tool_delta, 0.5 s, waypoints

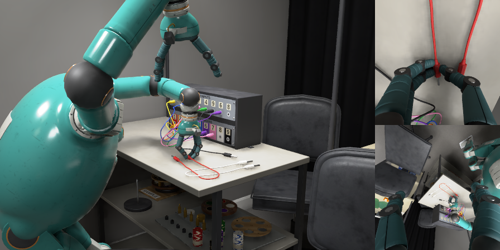R -1 98 968, 15 94 31, -96 7 26, 126, tips 0 -75 146, 12 74 147, -12 74 147. L 2 473 1483, -3 100 7, -91 1 -42, 6, tips 0 11 144, 12 -13 146, -12 -12 146. Base. Camera 490, 0 23 97, 100 0 0

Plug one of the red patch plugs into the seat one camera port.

R500500500i500500500m500500500 L505498452501501513494t500480490i500516493m500519492 B500500500
